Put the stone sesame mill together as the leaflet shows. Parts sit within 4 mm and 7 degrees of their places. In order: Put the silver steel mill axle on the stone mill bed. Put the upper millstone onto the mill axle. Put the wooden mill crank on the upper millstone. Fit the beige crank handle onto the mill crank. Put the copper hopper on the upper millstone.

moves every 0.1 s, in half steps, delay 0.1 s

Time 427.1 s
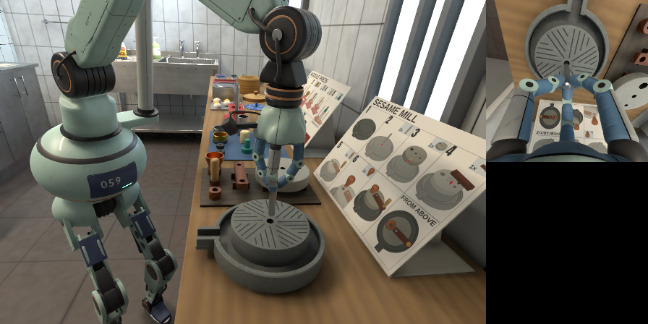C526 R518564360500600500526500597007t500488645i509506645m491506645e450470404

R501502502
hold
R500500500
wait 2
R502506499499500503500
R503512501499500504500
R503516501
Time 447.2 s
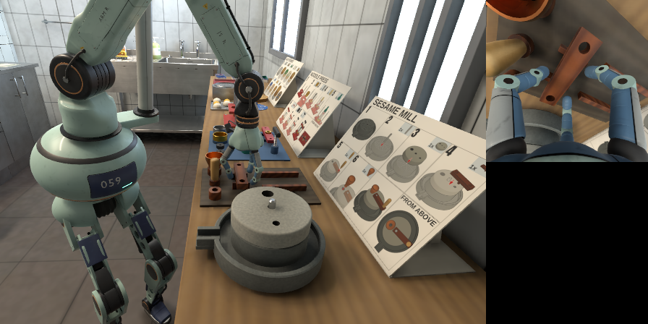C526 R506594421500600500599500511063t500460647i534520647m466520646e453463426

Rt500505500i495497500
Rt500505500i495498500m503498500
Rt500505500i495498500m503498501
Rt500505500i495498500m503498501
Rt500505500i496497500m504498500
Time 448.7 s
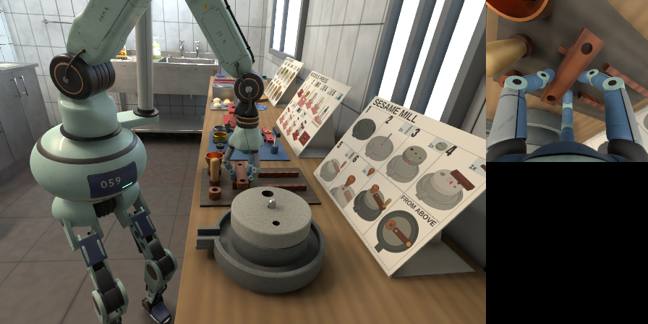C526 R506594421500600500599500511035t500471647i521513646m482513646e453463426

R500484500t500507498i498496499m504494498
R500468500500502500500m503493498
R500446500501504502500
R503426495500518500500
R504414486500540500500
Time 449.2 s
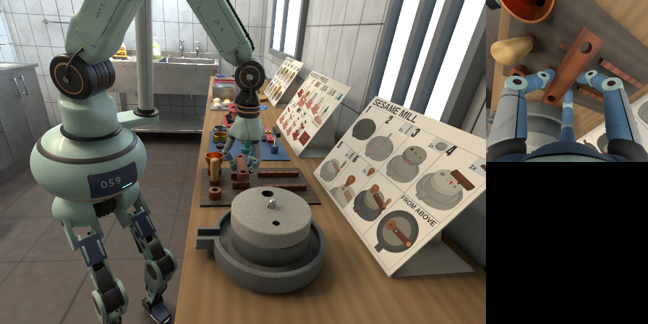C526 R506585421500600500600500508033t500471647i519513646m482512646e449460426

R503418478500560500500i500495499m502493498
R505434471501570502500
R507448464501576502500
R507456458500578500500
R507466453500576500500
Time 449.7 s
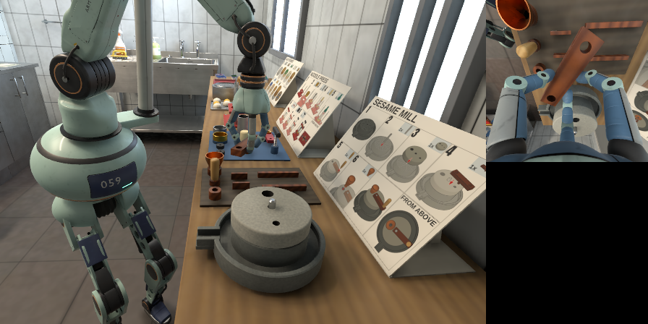C526 R507566414500600500586500450033t500470647i520512646m482512646e439453426

R508474449500576500500
R509482444498576501500
R508486442498576501500
R508492442500576500500
R509496440500578500500
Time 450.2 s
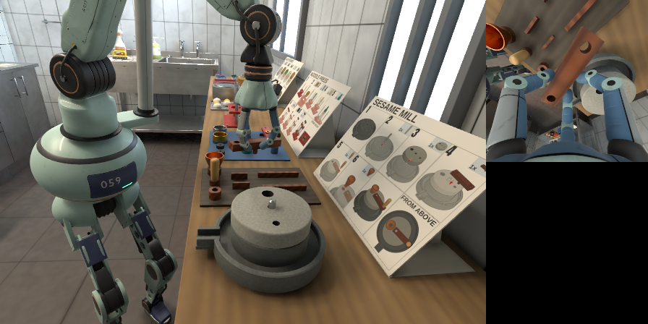C526 R510560399500600500532500405033t500470647i520512646m482512646e438454422

R509498440500576500500
R510500442498576501500
R510500442498576501500
R507500441500578500500
R508500442499576498500
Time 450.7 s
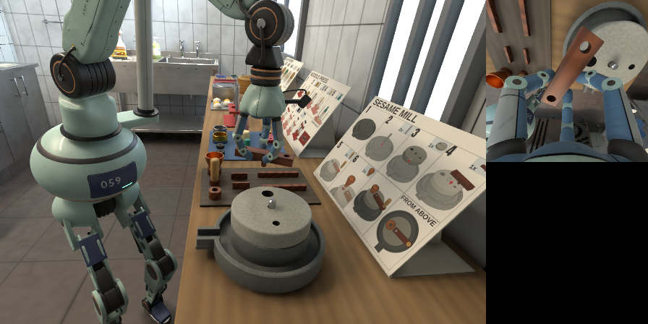C526 R512560383500600500462500408033t500470647i520512646m482512646e442458416

R510500442498576501500
R510500442498576501500
R510502442500576500500
R508502436499574498500
R509500427498572501500
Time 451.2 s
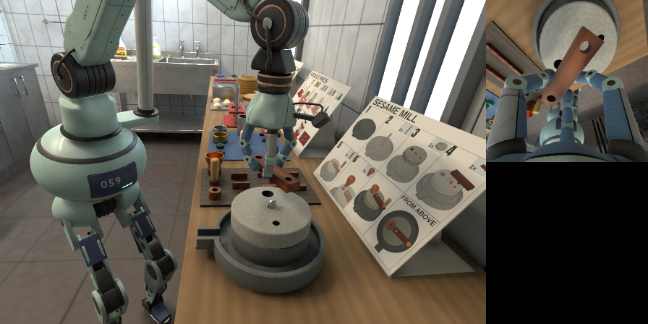C526 R515560367500600501410500456033t500470647i520512646m482512646e446464409

R511504427498558501500
R511514437500538500500
R505522458499518498500
R503526478497506499500
R500522494
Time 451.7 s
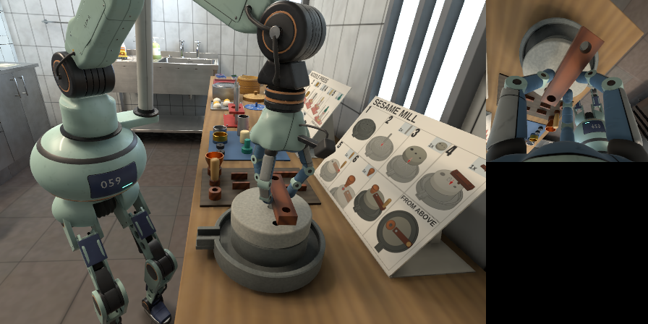C526 R517563352500600501400500492033t500470647i520512646m482512646e450473400

R500516500
R500508500500500500500
hold
hold
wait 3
R497506499501500497500
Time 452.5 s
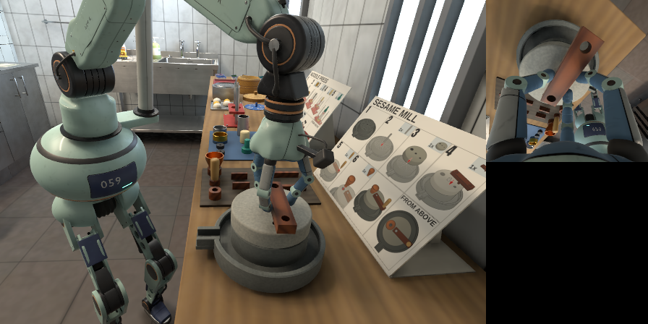C526 R517566351500600500400500493033t500470647i520512646m482511646e451475399

R497514499501500496500
R497518499
R499518498501500497500
R500518500
R500518500
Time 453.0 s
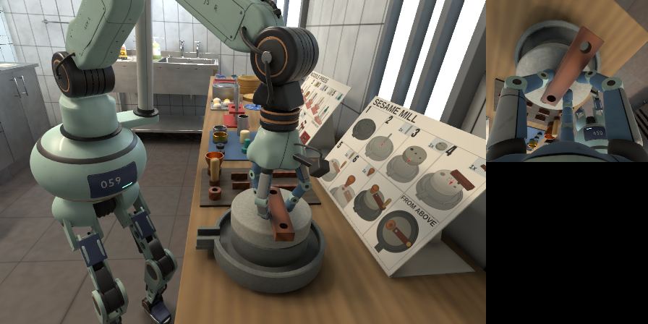C526 R517570351502600501400503493033t500470647i520512646m482511646e451475398

R500516500
R500514500
R500510500
R500508500
hold
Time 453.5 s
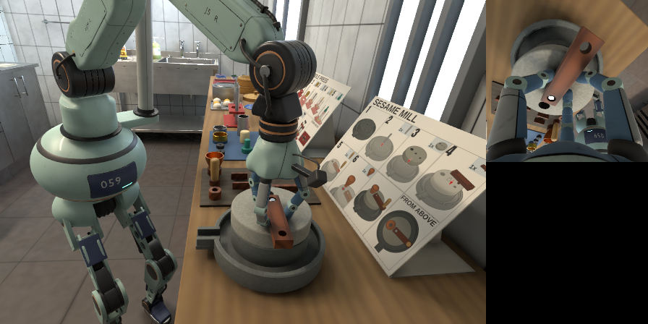C526 R517574351503600501400503493033t500470647i520512645m482512646e452476397

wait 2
Rt500504499i500498500m501497499
R500502500t500499500i500500501m501500500
R500500500t500498500i502501500m498501500
R500498500t500496500i504502500m496502500
R500490500t500494500i508504500m489505500
R500478500t500497499m490504500
R499462504t500501499
R496454512i503501501
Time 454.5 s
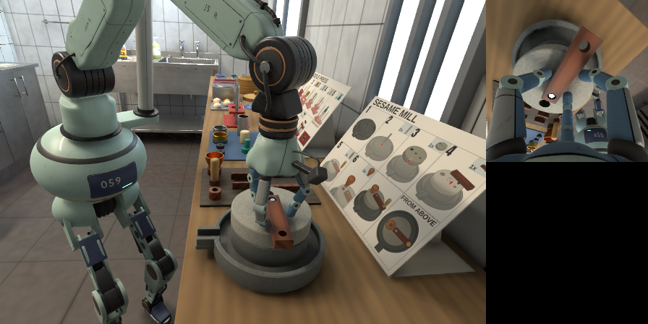C526 R517572351503600501400503493049t500464647i526516646m474516646e451476398

R486464532500498500500t500502500
R476482554500496500500
R465494577498492501500
R457498597499488503500
R451498611501486502500
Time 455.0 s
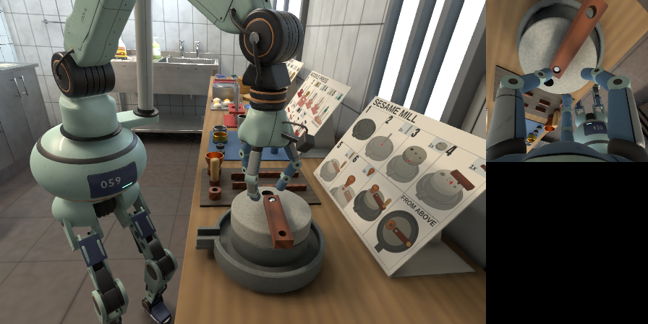C526 R512564362503600500401503489051t500466647i529517647m471517646e445465406

R449498617501486502500
R447498619501486502500
R447498617501484504500
R447498619501484504500
R449500617501486502500
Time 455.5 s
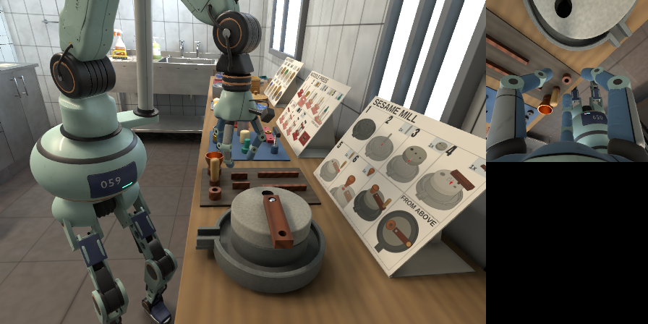C526 R497564393501600499403501476051t500466647i529517647m471517646e432451421

R454502606503486501500
R459508592503490501500
R471526569503494501500
R480540547503496501500
R491542522
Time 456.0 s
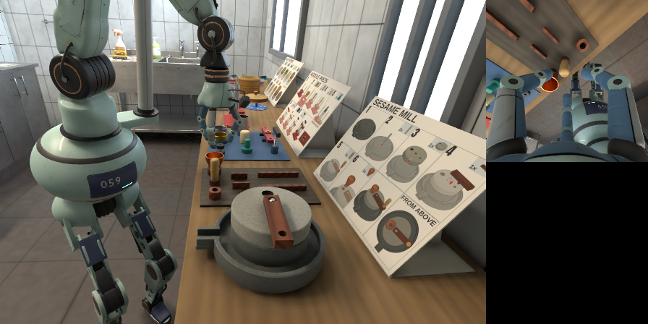C526 R486566418501600499406501466051t500466647i529517647m471517646e423445429

R497534509
R499522503
R500512500
hold
hold
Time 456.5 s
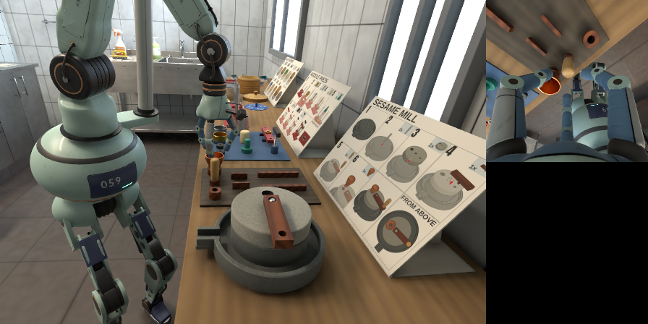C526 R484575422500600500406500465051t500466647i529517647m471517646e428447429

R500500500
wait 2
R501508497
R500518494
R500530494
R499538496
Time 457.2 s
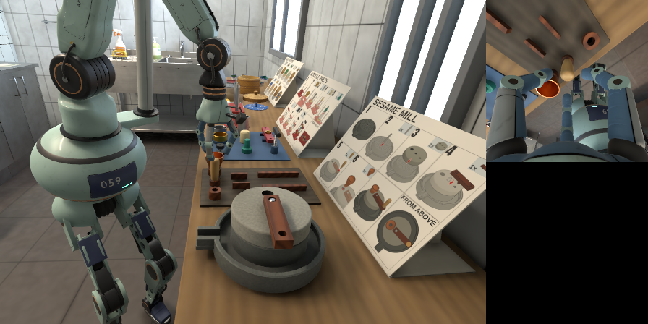C526 R484577422500600500406500465051t500466647i529517647m471517646e429448428

R499536498
R500528500
R500518500
R500510500
hold
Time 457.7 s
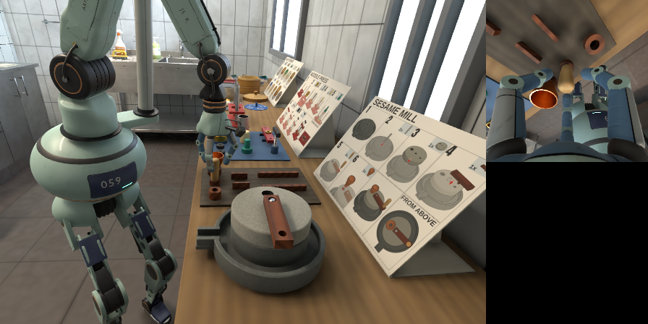C526 R484585421500600500406500465051t500466647i529517647m471517646e436451427

hold
hold
Rt500512500i489494500m509494501
hold
Rt500512500i489493500m510494500
Rt500503500i498498499m503498499
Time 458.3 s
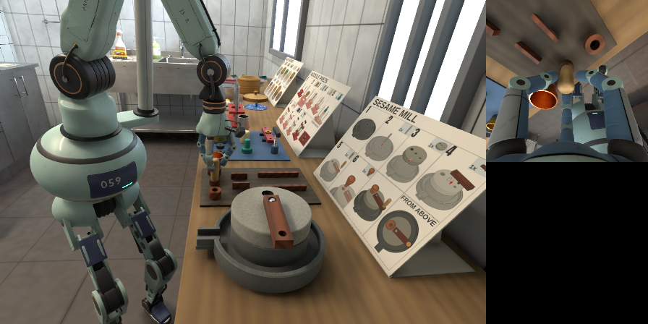C526 R484585421500600500406500465032t500477647i520512647m478512647e436451427

Rt500505498i494496497m507497497
Rt500505500i495498500m504498500
Ri497499501
Rt500501499i498499499m502499499
Rt500505496i492495494m508495495
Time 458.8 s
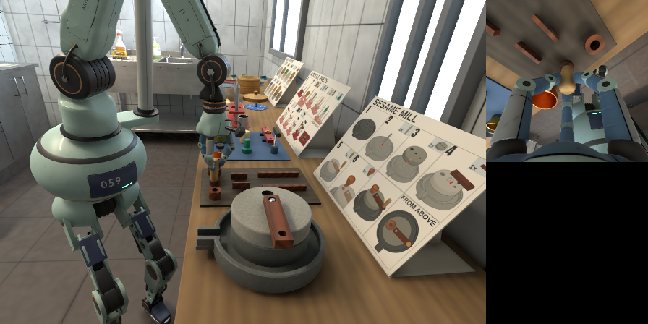C526 R484585421500600500406500465023t500482647i516510647m482510647e436451427

Rt500509495i487492492m513492493
R500494500m512493494
R500486500i489494494
R500468500
R501448497
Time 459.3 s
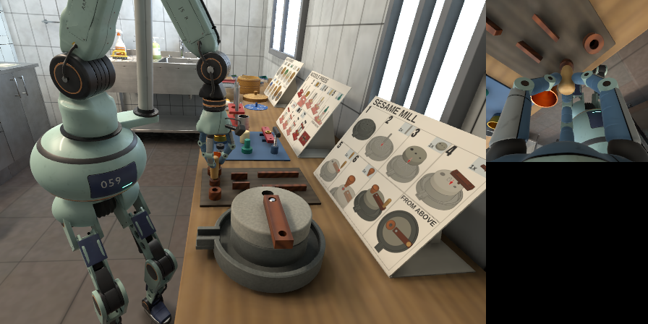C526 R484584421500600500406500465021t500482646i515508645m483509646e435451427

R504424492
R506406485
R513396470
R523400448
R532414426
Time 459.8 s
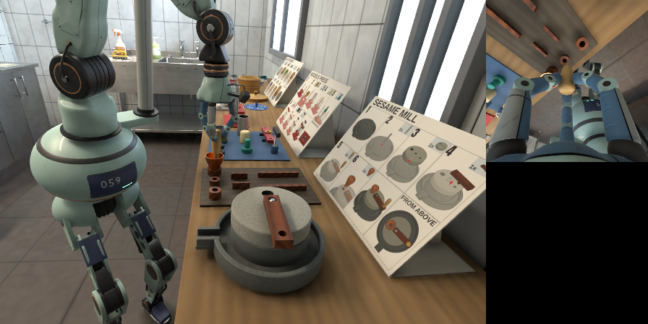C526 R486560416501600500406501465021t500482646i515508645m483509646e421444429

R539434409
R543458397
R545480390498500501500
R548492385
R548500385
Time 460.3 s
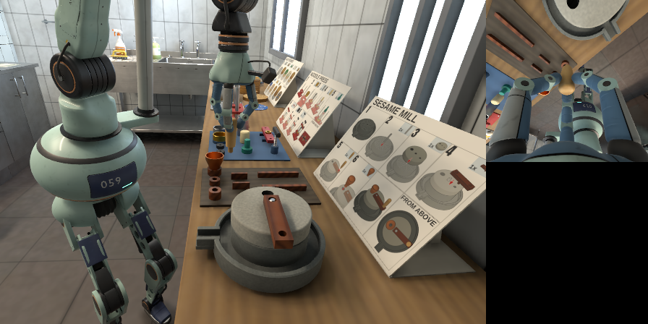C526 R497546390500600501406500465020t500482646i515508645m483509646e425447424

R546502385
R546504387
R548504385
R548504385
R544502392
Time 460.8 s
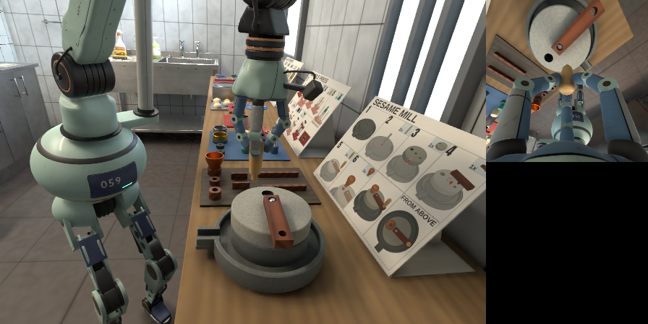C526 R510546359500600501406500465020t500482646i515508645m483509646e440460408

R542502399
R536508418
R526516440
R517522463
R508526480
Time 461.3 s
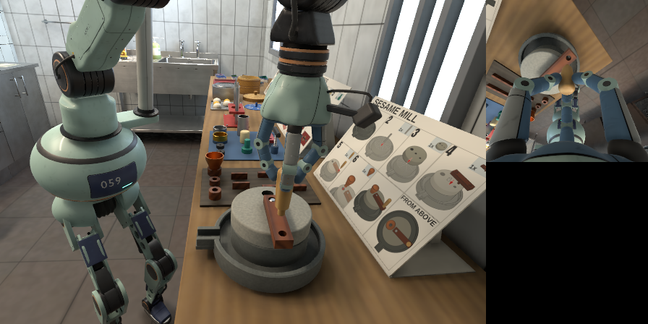C526 R519548337500600501406500465020t500482646i515508645m483509646e452481393

R502524493
R500514500
R501508502
hold
hold
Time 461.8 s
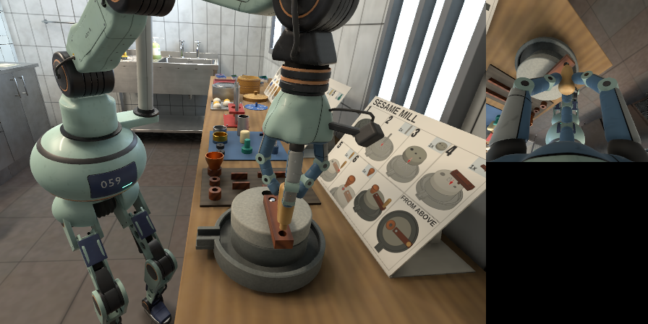C526 R520553336500600500406500465020t500482646i515508645m483509646e454484391

hold
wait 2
R502506499503500503500
R502512499506500504500
R502518499
R502516499503500501500
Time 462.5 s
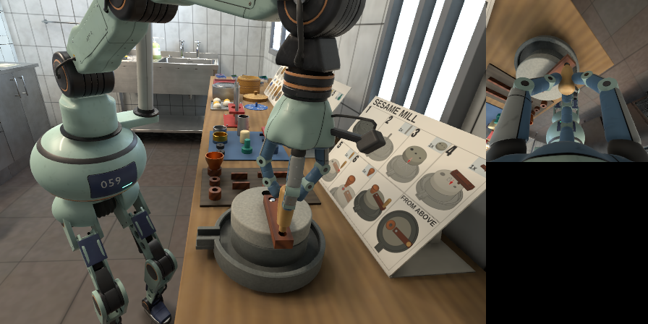C526 R520554336498600502406499465020t500482646i515508645m483509646e455487390

R502516499
R501516497
R500514500
R500512500
R500508500
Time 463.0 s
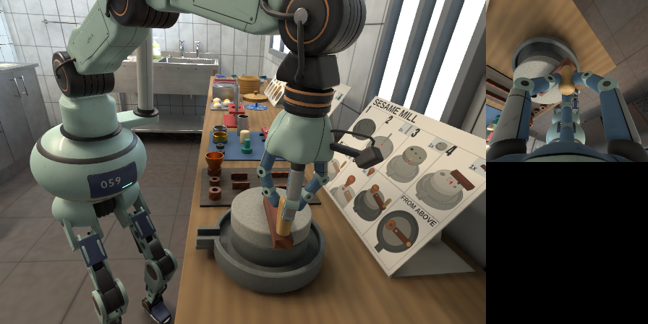C526 R520559336498600503406499465020t500482646i515508645m483509646e456489389

R500508500
hold
Ri489495495m512494493
hold
hold
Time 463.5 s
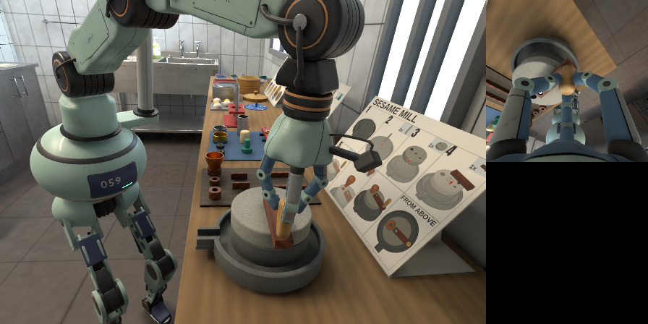C526 R520560336498600503406499465020t500482646i515508645m484509645e456490389

Rt500504498i495497497m506496497
R500500500t500499500i500499500m500500501
R500498500t500498500i502501500m498501500
R500496500t500496500i503502500m497502500
R500490500t500489500i509506500m491505500
R500480500t500477501i520512501m481511501
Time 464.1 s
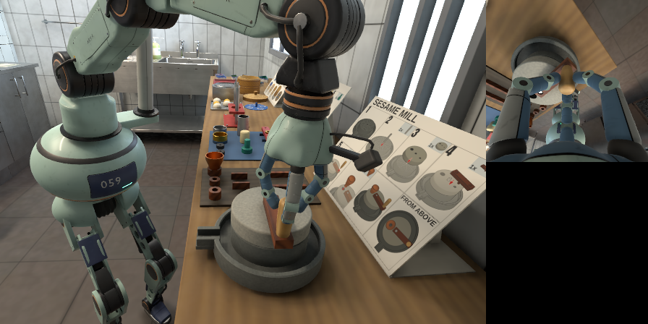C526 R520559336498600503406499465025t500479646i518510646m481511646e456490389

R500462500t500478501i520512501m481511501
R499448504
R493454517
R488466534
R479482558
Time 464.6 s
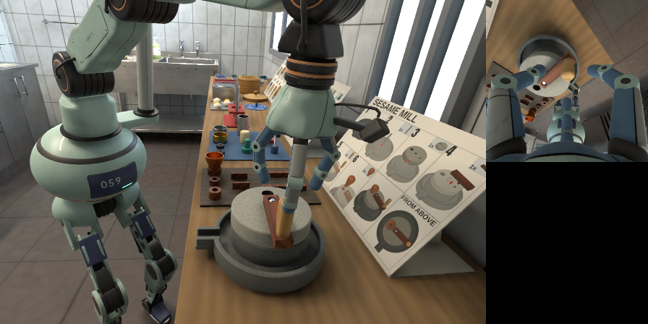C526 R520550337498600503406499465074t500455647i539522647m461522647e455486391

R471494577500498500500
R466498598
R461498610500498500500
R458498613500496500500
R457498616500496500500
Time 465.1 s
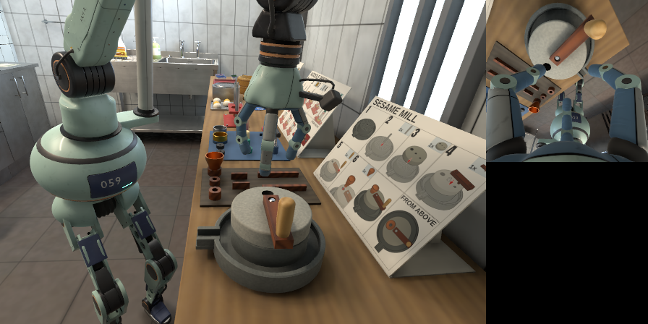C526 R512547359498600502407499464075t500454647i539523646m461523647e444464405

R457498616500496500500
R459500615
R459500615500496500500
R459500615
R459498615500496500500
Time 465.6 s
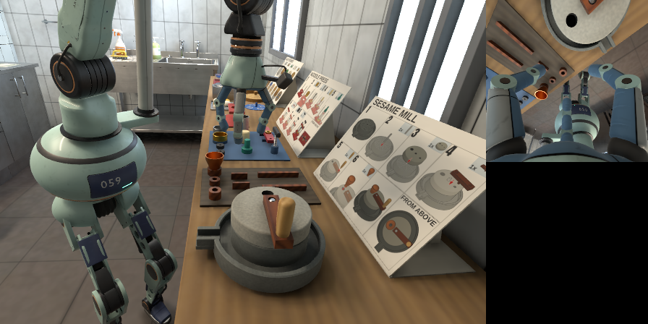C526 R500547390499600501408500460075t500454647i539523646m461523647e429449422

R459500615
R459510615503496501500
R459522611502496499500
R465542603500496500500
R467562591
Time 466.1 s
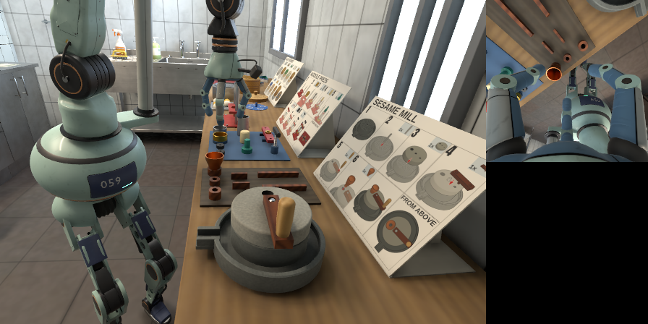C526 R489550421500600500410500457075t500454647i539523646m461523647e416443431

R475582570503498501500
R482592546502498499500
R490586527
R496568514
R497548505
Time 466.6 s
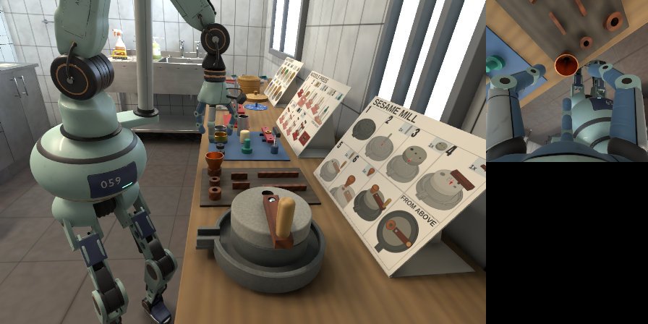C526 R483571438500600499411500455075t500454647i539523646m461523647e424445433

R498532501
R500520500
R500512500
hold
hold
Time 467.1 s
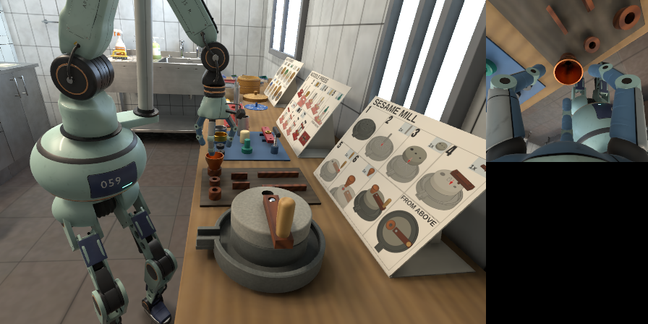C526 R483579438500600500410500455075t500454647i539523646m461523647e431448433

hold
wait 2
R501506497
R501514496
R501524496
R501532496
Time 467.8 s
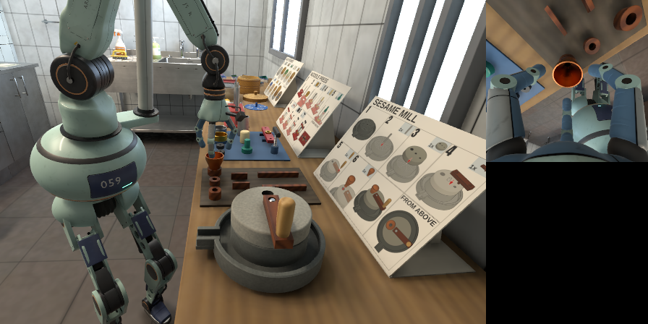C526 R483581438500600500410500455075t500454647i539523646m461523647e432448433

R499530496
R499520498
R500512500
R500508500
hold
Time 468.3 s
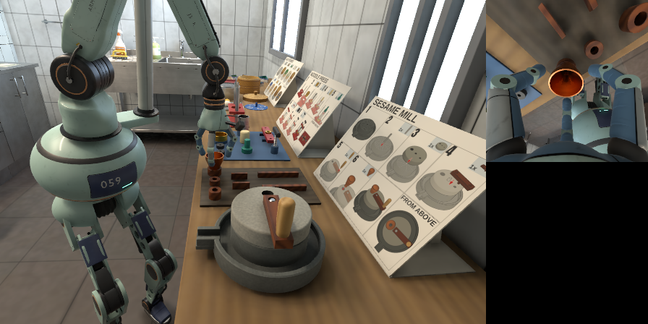C526 R483587437500600500410500456075t500454647i539523646m461523647e437451433

hold
hold
Rt500512500i490494500m510494500
hold
Rt500513500i490494500m511494500
Rt500503499i497498499m503498499
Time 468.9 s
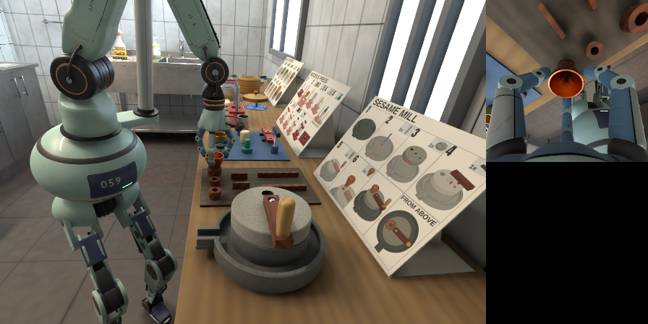C526 R483588437500600500410500455056t500465647i532518647m468518647e438451432

Rt500506498i493496498m507496498
Rt500510497i489494496m512493496
Rt500511497i487493496m514492496
Rm513492495
R500494500
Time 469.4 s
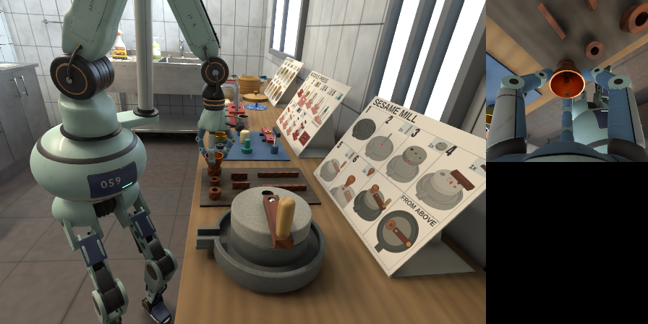C526 R483588437500600500410500455050t500468646i528516646m472517646e438451432

R500484500
R500464500
R500442500
R504420492
R513402481
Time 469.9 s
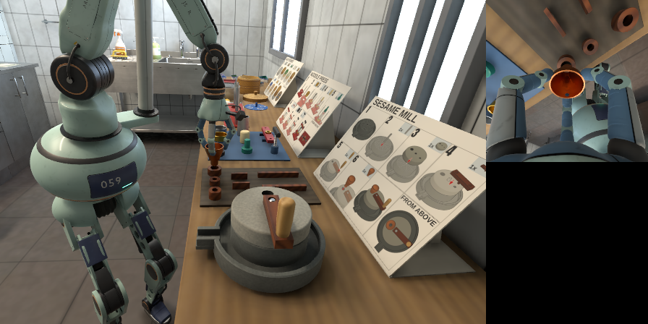C526 R483578437500600500411500455049t500468646i528516646m472517646e431448433

R523398461
R532408439
R544430418
R555456399
R560480389
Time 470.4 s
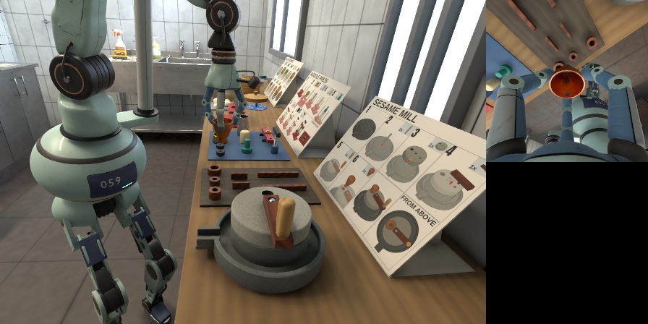C526 R491555422500600501411500455049t500468646i529516646m472517646e419444431

R561494387
R559502387
R560504385m511492496
R558504390
R556502397
